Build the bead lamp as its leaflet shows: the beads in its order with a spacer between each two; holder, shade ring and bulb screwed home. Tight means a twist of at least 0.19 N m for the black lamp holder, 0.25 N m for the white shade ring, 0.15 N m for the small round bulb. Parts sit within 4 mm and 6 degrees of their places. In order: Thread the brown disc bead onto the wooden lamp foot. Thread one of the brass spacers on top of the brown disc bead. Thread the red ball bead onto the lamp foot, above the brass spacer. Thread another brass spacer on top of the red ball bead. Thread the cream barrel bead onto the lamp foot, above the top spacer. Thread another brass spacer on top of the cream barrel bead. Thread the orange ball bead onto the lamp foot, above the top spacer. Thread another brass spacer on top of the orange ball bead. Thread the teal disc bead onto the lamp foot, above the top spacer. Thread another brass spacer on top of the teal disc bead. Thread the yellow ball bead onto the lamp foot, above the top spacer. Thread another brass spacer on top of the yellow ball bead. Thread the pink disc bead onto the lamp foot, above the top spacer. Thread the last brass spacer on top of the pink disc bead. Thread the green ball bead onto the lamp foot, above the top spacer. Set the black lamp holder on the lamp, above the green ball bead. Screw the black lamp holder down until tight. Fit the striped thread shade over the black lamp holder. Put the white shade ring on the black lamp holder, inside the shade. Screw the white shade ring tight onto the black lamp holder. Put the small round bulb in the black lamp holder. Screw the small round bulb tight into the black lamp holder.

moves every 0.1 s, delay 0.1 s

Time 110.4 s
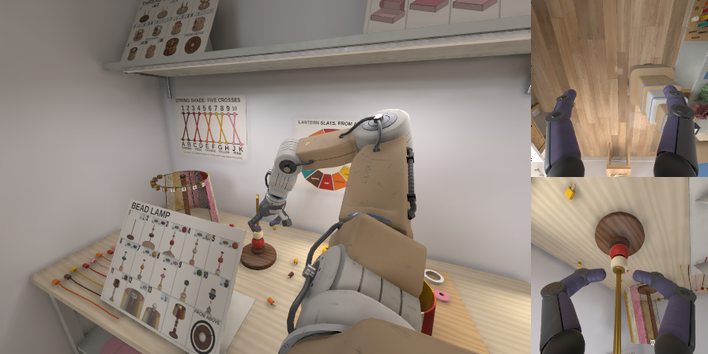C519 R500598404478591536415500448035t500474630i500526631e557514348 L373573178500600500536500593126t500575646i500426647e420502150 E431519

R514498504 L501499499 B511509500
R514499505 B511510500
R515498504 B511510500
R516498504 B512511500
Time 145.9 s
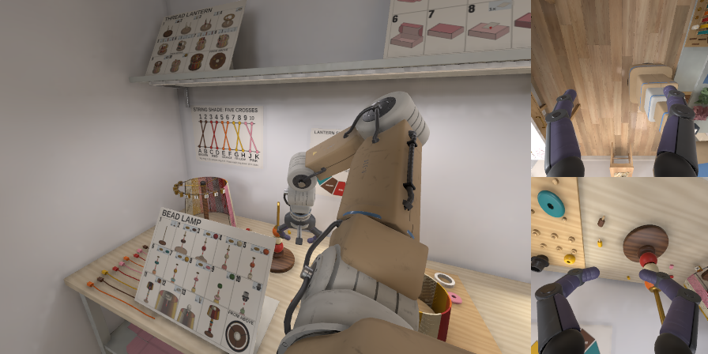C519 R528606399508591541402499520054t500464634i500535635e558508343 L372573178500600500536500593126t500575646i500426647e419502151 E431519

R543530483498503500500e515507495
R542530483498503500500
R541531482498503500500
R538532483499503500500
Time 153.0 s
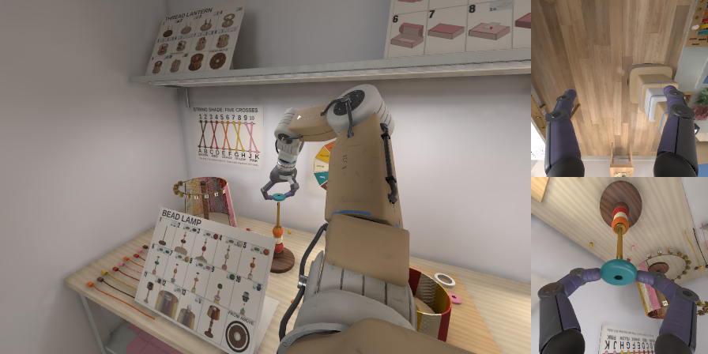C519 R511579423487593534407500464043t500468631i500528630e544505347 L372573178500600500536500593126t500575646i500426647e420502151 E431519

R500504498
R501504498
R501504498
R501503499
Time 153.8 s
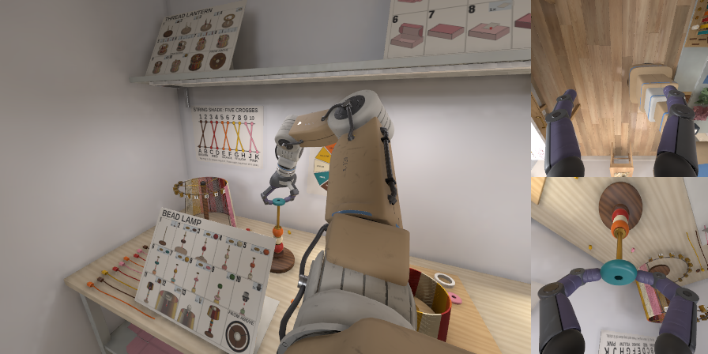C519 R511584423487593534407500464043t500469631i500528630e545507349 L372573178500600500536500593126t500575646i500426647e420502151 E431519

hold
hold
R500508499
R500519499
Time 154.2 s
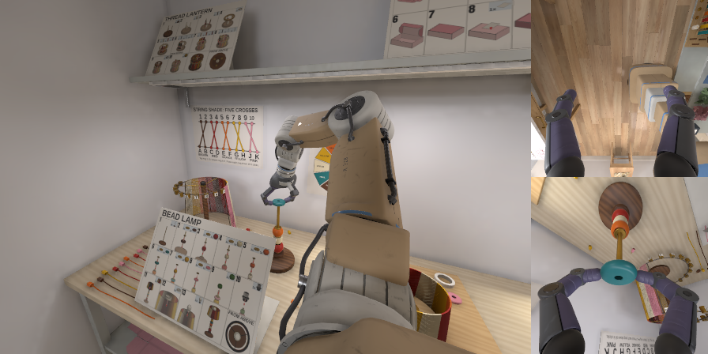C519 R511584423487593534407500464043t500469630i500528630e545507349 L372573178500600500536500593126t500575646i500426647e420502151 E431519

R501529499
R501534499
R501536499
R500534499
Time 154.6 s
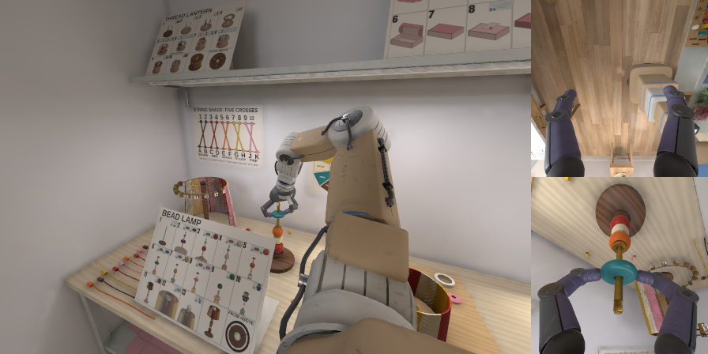C519 R511596423487593534407500464043t500469630i500528630e547513352 L372573178500600500536500593126t500575646i500426647e419502151 E431519

R501524499
R501512498
R501503498
hold
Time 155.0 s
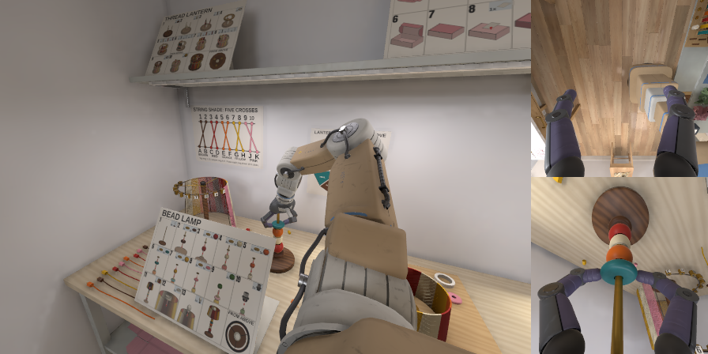C519 R511608423487593534407500464043t500469630i500529630e548519355 L372573178500600500536500593126t500575646i500426647e419502151 E431519

hold
hold
hold
Rt500505498i500492498
Rt500502500i500497500
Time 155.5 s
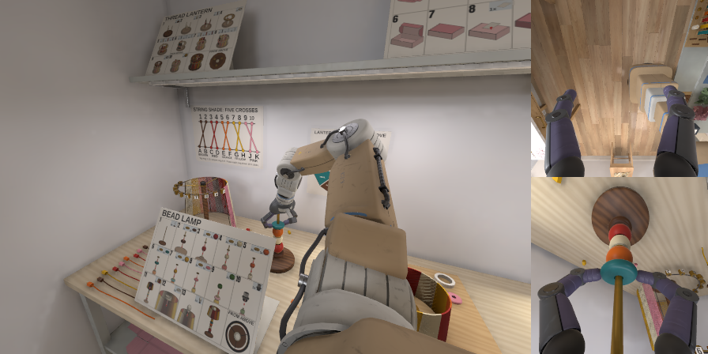C519 R511608423487593534407500464043t500469630i500529630e548519355 L372573178500600500536500593126t500575646i500426647e419502151 E431519

Rt500499500i500501500
Rt500497501i500503500
R500499499t500495503i500505502
Rt500493506i500508507
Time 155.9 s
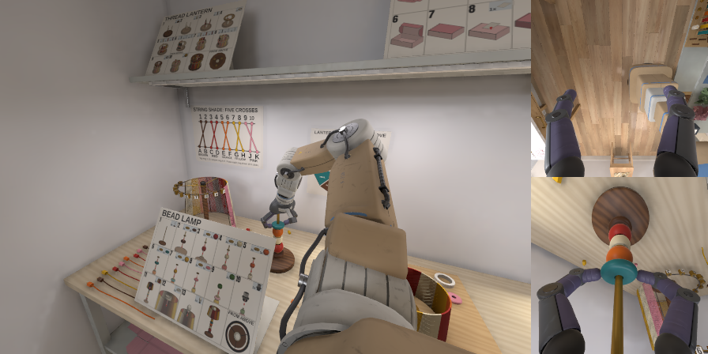C519 R511608423487593534407500464046t500468631i500530631e548519355 L372573178500600500536500593126t500575646i500426647e419502151 E431519

Rt500496505i500506507
Rt500499503i500503504
Rt500502501
hold
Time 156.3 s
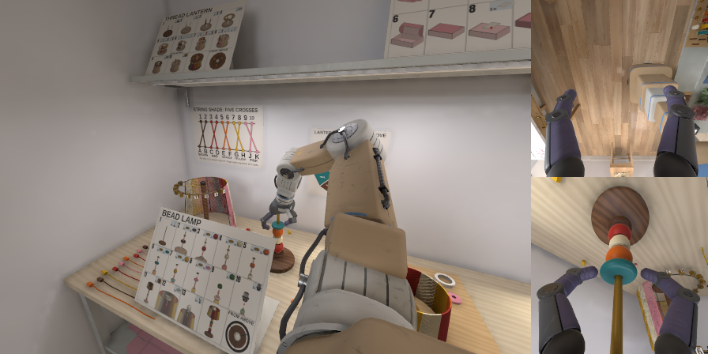C519 R511608423487593534407500464060t500462636i500538638e548520355 L372573178500600500536500593126t500575646i500426647e420502151 E431519

R501497497
R504493491t500499500
R507487483
R513480471500505500500
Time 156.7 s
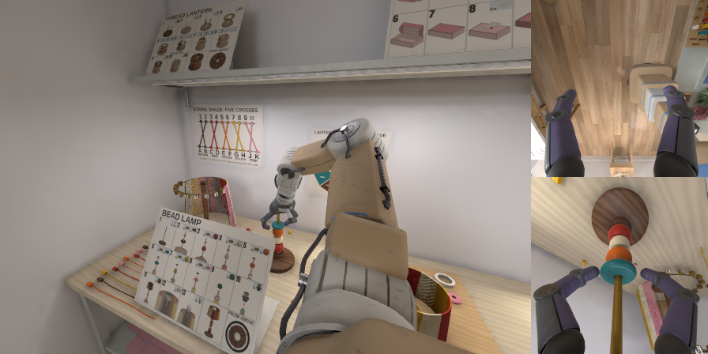C519 R511608422487593534407500464058t500463637i500538638e549518354 L372573178500600500536500593126t500575646i500426647e420502151 E431519

R520478461500511500500e518474475
R527483457500519500500e519475473
R532490458499524500500
R537497460499527500500
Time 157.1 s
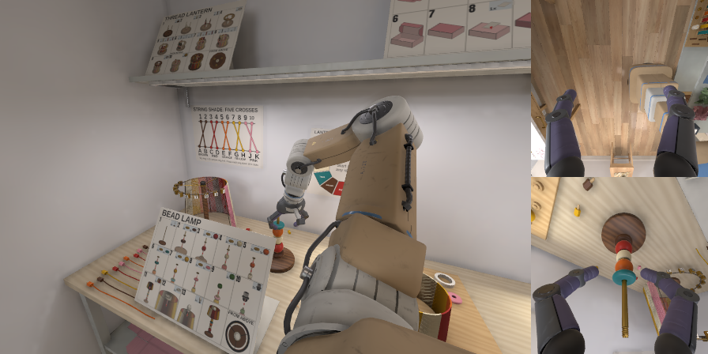C519 R520600407492593537402500479059t500462637i500538638e557508344 L372573178500600500536500593126t500575646i500426647e419502151 E431519

R539503463499528500500
R540508466499528500500
R539511469499527500500
R538515471499527500500
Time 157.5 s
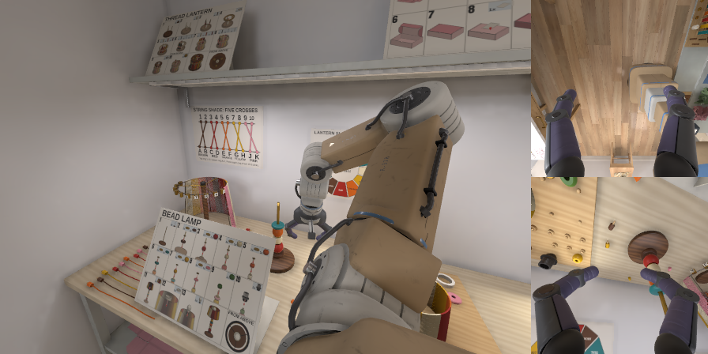C519 R534600394505593537401499514059t500462637i500538638e564504335 L372573178500600500536500593126t500575646i500426647e419502151 E431519

R537519472499527499500
R534523473500527499500
R530525474500527500500
R527528476500527500500
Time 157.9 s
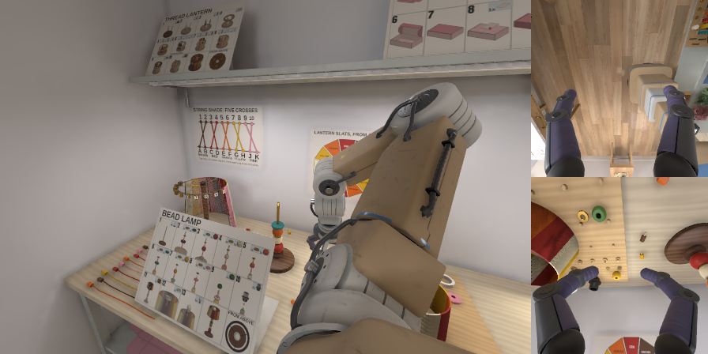C519 R550608382519593531415500552059t500462637i500538638e567506334 L372573178500600500536500593126t500575646i500426647e419502151 E431519

R525531477500527500500
R522533479500526500500
R519535481499526500500
R513533487499521499500
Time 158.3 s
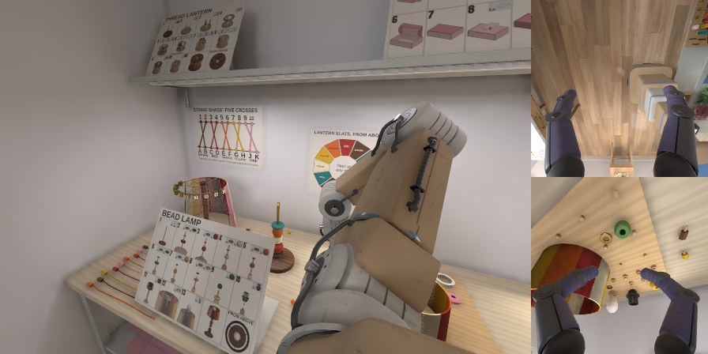C519 R563624371530593520447499585059t500462637i500538638e567513340 L372573178500600500536500593126t500575646i500426647e419503151 E431519

R508529491500515499500
R504521495501508500500
R502512497
R501505498
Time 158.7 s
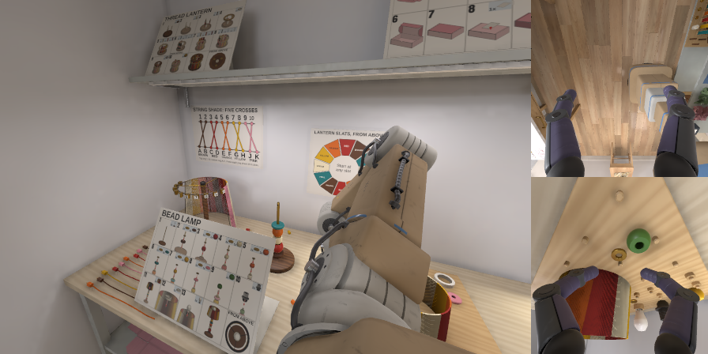C519 R567637366535593512468500595059t500462637i500538638e565522347 L372573178500600500536500593126t500575646i500426647e419502151 E431519

hold
hold
hold
R500503499t500511494i500488493
R500508499t500512493
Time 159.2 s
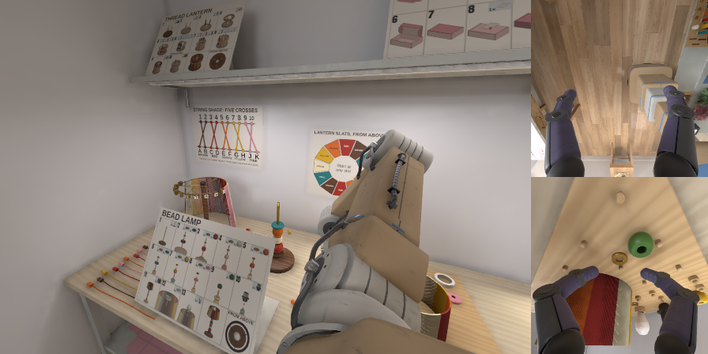C519 R567639366535593512468499595059t500462637i500538638e564524348 L372573178500600500536500593126t500575646i500426647e419502151 E431519

R500509499i500489494
R501507499i500500498
R501506499i500498499
R500505499t500491505i500496499
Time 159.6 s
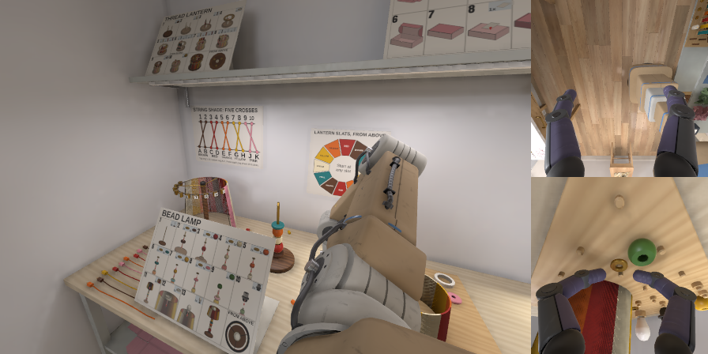C519 R567643366535593512468500595035t500474630i500526631e563527350 L372573178500600500536500593126t500575646i500426647e419502151 E431519

R500504499t500491504i500498500
R501502499t500503499i500499500
R501502498
Rt500507497
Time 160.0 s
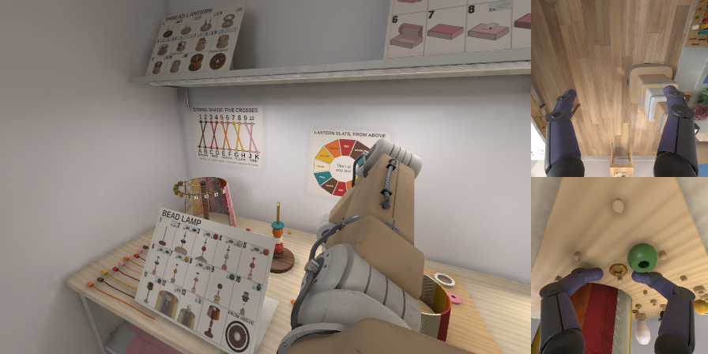C519 R567644367535593512468499595038t500470632i500524630e563528351 L372573178500600500536500593126t500575646i500426647e419503151 E431519

R500500499500500500500
hold
R500499499t500499501
Rt500502501i500496501
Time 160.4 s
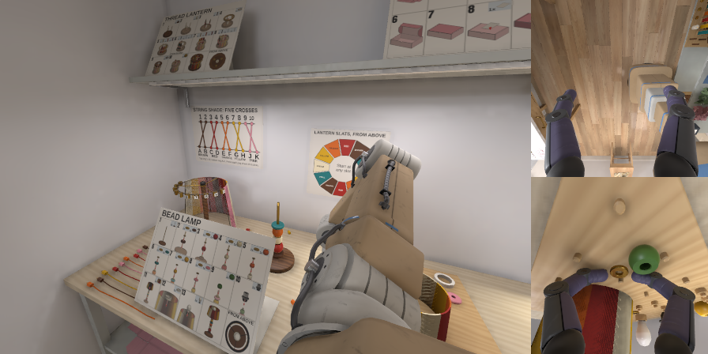C519 R567645366535593512468500595031t500477629i500524630e562529352 L372573178500600500536500593126t500575646i500426647e419502151 E431519

hold
Rt500504501i500496501
Rt500503500i500495500
Rt500503500i500495500
Rt500503500i500495500
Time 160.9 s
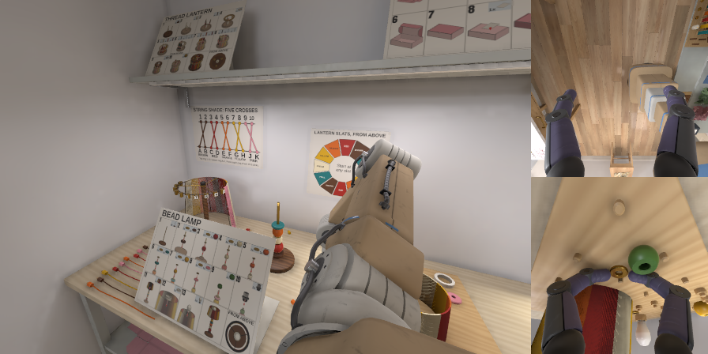C519 R567645366535593512468500595022t500480630i500519630e563529352 L372573178500600500536500593126t500575646i500426647e419502151 E431519

Rt500498500i500500501
Rt500500499i500497498
Rt500501499i500495498
R501498499t500503499i500494498
R501494499i500495499
R500488499500499500500t500504499
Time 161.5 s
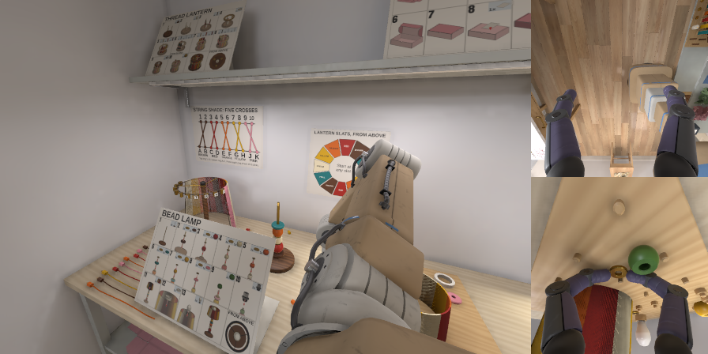C519 R567645366535593512468500595020t500480630i500516630e563529351 L372573178500600500536500593126t500575646i500426647e419502151 E431519

R497476503500496500500i500495498
R492465508500492500500
R486460514500486500500
R481458518500481500500t500505498i500493497
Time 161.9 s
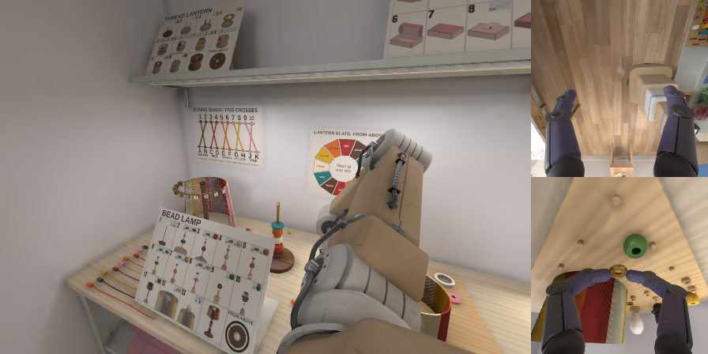C519 R566638367534593513464500593019t500480630i500516631e564522348 L372573178500600500536500593126t500575646i500426647e419502151 E431519

R479459521500479500500
R478459522500478500500t500506497i500491496
R478459522500478500500i500490495
R478458521500478500500t500507496i500489494
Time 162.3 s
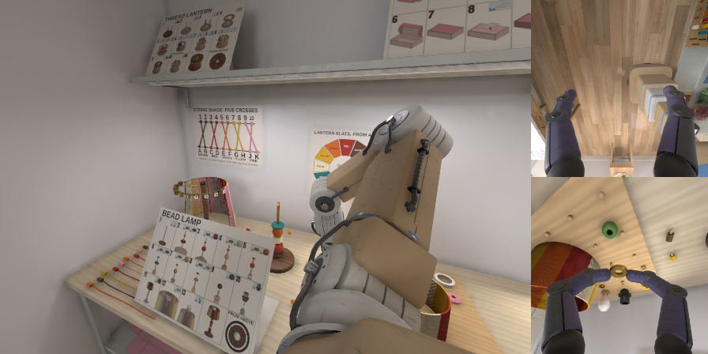C519 R556619377528593523437500577019t500481630i500516631e565512341 L372573178500600500536500593126t500575646i500426647e419502151 E431519

R478458521500477500500
R478459521500478500500
R477458522500477501500e502492489
R477459521500477501500e508503495
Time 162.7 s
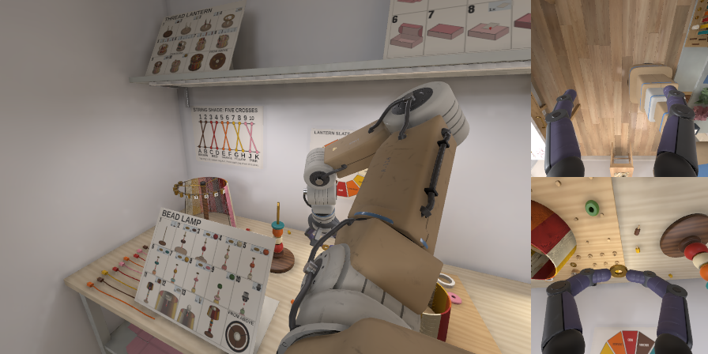C519 R546601387520593531415500552019t500481630i500516631e564504335 L372573178500600500536500593126t500575646i500426647e419502151 E431519

R478459522501477500500e506505500
R477462522500478500500
R475464524500477500500
R473468527500477500500
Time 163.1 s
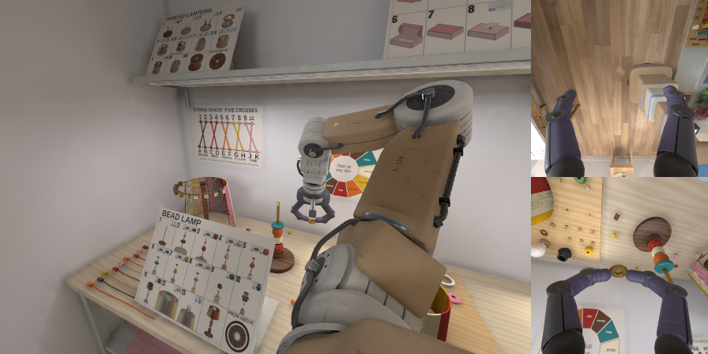C519 R535584397508593536402500521019t500481630i500516631e565504334 L372573178500600500536500593126t500575646i500426647e419502151 E431519

R471473531501477500500t500506497i500491496
R470480533501476501500t500505497i500492496
R471490533501477501500t500506497i500491496
R473499531501480500500i500490495
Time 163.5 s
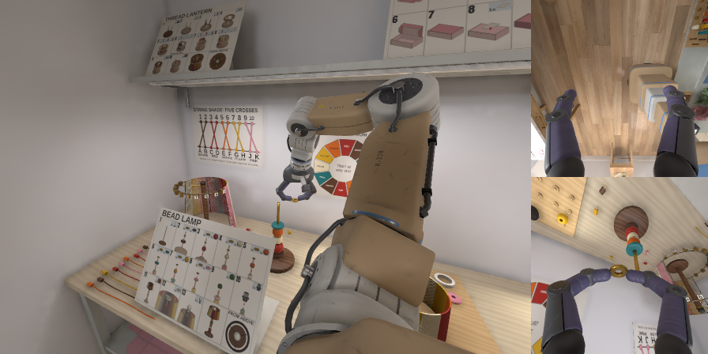C519 R522573410495593536401500486019t500481630i500516631e556501339 L372573178500600500536500593126t500575646i500426647e419502151 E431519

R479508525501486500500t500507496i500489494
R486512517501493500500
R493511509501497500500
R497508502t500506497i500491496
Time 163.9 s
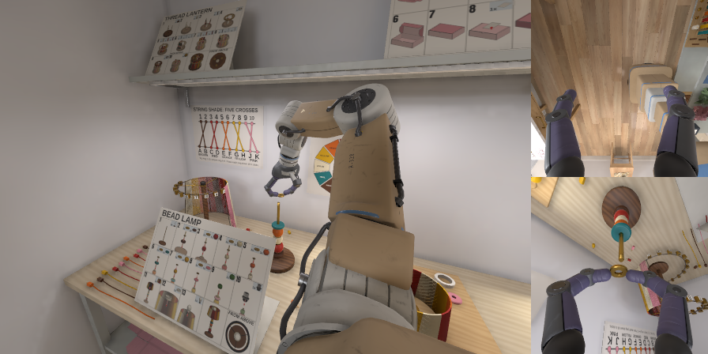C519 R513576421487593534406500465019t500481630i500516631e546505347 L372573178500600500536500593126t500575646i500426647e420502151 E431519

R500503499t500505497i500492496
Rt500503498i500495497
hold
hold
